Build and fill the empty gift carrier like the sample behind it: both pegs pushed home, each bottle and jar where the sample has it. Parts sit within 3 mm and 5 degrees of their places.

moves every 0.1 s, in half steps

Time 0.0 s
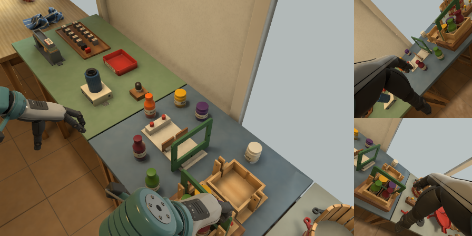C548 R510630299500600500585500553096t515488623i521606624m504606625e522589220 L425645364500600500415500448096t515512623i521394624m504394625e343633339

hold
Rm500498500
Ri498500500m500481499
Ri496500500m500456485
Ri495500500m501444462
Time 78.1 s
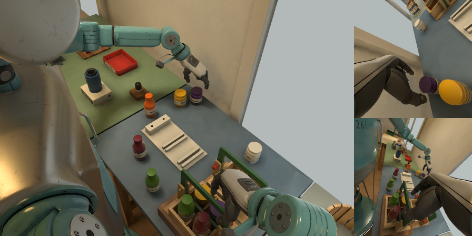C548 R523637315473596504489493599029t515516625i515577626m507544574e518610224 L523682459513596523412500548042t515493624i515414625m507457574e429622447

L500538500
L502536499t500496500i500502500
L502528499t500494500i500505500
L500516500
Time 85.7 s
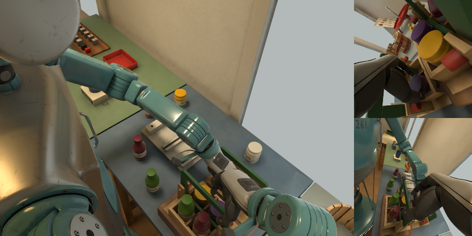C548 R523638315473596504489493599029t515516625i515577626m507544574e518610224 L538689357516597520422500562033t514487625i515421626m507455565e459639412

Lt501502500i500497500m500500506
Lm500500506
Lt500499500m500501505
Lm500501504
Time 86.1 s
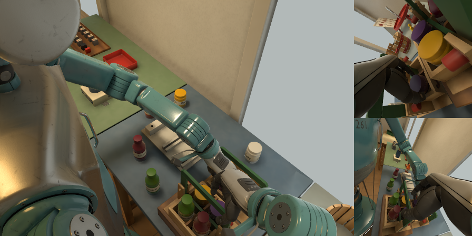C548 R523637315473596504489493599029t515516625i515577626m507544574e518610224 L538689357516597520422500562034t515487625i515420626m507456572e459639412

hold
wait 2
Lm500500501
L499490498
L496470498
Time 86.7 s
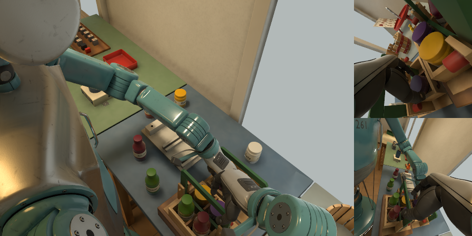C548 R523637315473596504489493599029t515516625i515577626m507544574e518610224 L538687357516597520422500562034t515487625i515420626m507456574e459638412

L494444495502498499500t500501500i500499500
L491416492
R496502505500498500500 L488400491503496498500e524464512
R491506512502494499500 L486398495504496499500t500501500i500499500
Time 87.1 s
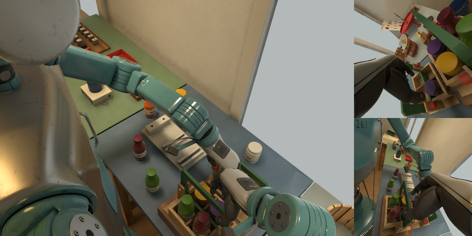C548 R522638315473596504488493599029t515516625i515577626m507544574e518610224 L536669356517596522421500561035t515488625i515419626m507456574e462634414

R478514524500486497500 L485410506504496499500t500502500i500498500
R463522540499476496500 L484428522503496498500
R452528553501470494500 L481452544503496498500
R448530561501466494500 L476476565502496499500
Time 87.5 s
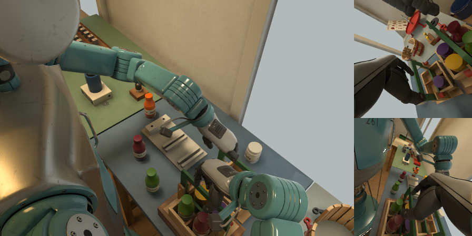C548 R514643324476597500470493595029t515516625i515577626m507544574e522618233 L532655362518595525419500559037t515489625i515417626m507456574e463628419

R445532563501466494500 L475496584504496499500t500501500
R444532562501466494500 L473512598504496499500
R445532561502466493500 L471520602503496498500i500499500
R445532561502464493500 L471520604503496498500
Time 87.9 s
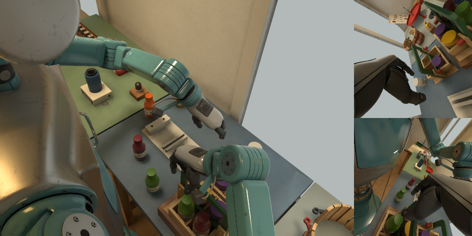C548 R503650337481598495446494584029t515516625i515577626m507544574e527628252 L526658383519594528417500556038t515490625i515417626m507456574e451628432

R444532562501464494500 L472520606503496498500t500501500
R445532561501466494500 L472520606i500499500
R445532561502466493500 L471522604503496498500t500501500
R445532561502466493500 L471520604504496499500e427474542
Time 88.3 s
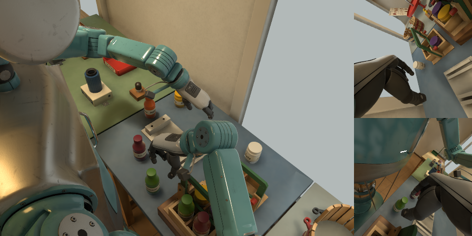C548 R491657350487599491426496567029t515516625i515577626m507544574e527633272 L520662405519593531416500554039t515490625i515416626m507456574e434625443

R449536555501468494500 L472520603504496499500t500501500i500499500e430470537
R457542547501470494500 L473520605503496498500
R471544532501474494500 L471522604503496498500t500501500i500499500
R485544514500482497500 L471520604503496498500
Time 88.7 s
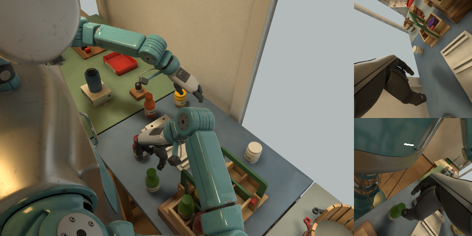C548 R483666359493599489413500550029t515516625i515577626m507544574e524636287 L514666428520592533414500552040t515491625i515415626m507456574e419619450

R497534502502492499500 L471520604503496498500t500501500i500499500
R500516500 L472520603503496498500
L473524598504496499500t500501500i500499500
R500500500500500500500 L476532588504496499500
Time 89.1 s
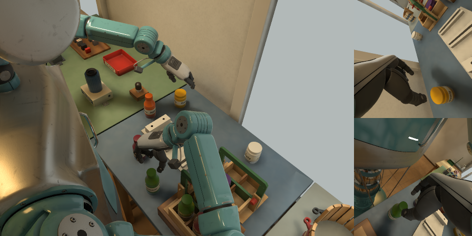C548 R483669359494599490412500548029t515516625i515577626m507544574e523637287 L509670447520591536413500549041t515492625i515414626m507456574e409613453

L484540562
L492544529502498499500
L498536507
L500518500
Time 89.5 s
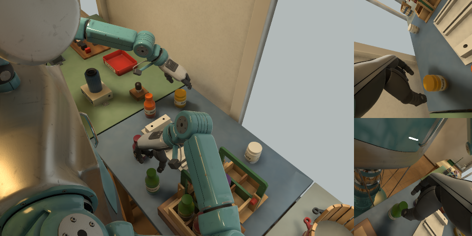C548 R483669359494599490412500548029t515516625i515577626m507544574e523637287 L506679456520591537412500548042t515492625i515414626m507456574e407615452

hold
hold
hold
R500506500
R500512500
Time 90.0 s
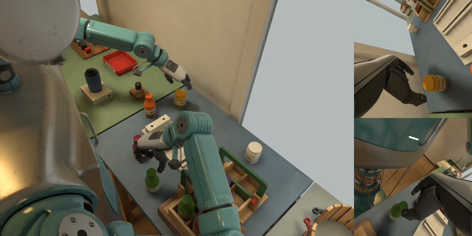C548 R483670359494599490412500548029t515516625i515577626m507544574e522637287 L506679455520591537412500548042t515492625i515414626m507456574e408615452

R500524500
R500534500
R500538500
R500538500t500504500i500497500
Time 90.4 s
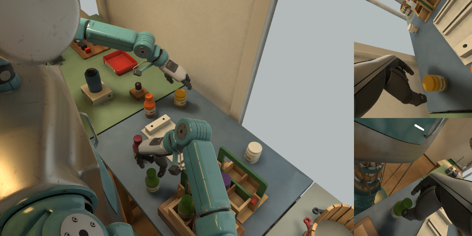C548 R483676359494599489412500548029t515516625i515577626m507544574e521639286 L506679455520591537412500548042t515492625i515414626m507456574e408615452

R500528500t500506500i500495500
R500518500t500506500i500494500
Rt500505500i500494500
Rt500504500i500494500
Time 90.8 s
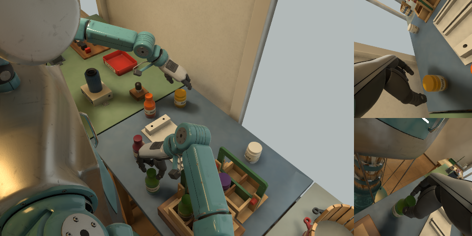C548 R483680359494599489412500548020t515523625i515570626m507544574e520641286 L506679455520591537412500548042t515492625i515414626m507456574e408615452

R500500500t500504500i500494500
Rt500504500i500494500
Rt500505500i500494500
Rt500501499i500498499
Rt500510498i501489497m500500499
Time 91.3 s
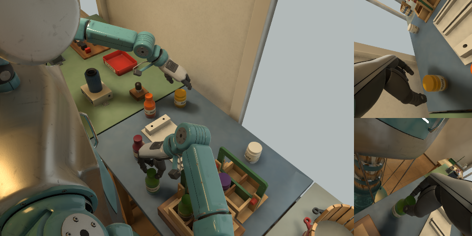C548 R483680359494599490412500548015t515526625i515566626m507544574e520641286 L506679455520591537412500548042t515492625i515414626m507456574e408615452

Rt502519494i503481493m500500497
Rt502526492i504475491
Ri504476491m500500497
R500496500i504476491m500500497
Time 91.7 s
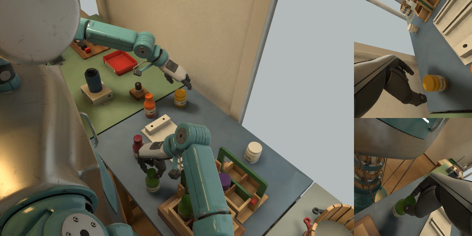C548 R483680359494599490412500548012t515527624i515564625m507544571e520641286 L506679455520591537412500548042t515492625i515414626m507456574e408615452

R500482500m500500497
R500462500500502500500m500500497
R501432502500506500500
R501404502500510500500m500500497
